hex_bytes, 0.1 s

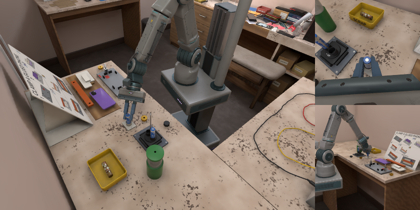R -111 629 552, -16 70 -69, -98 0 22, 16. Camera 1532, 2 70 71, 100 -3 0

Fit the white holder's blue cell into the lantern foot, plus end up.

81C8017E6800800800FF2
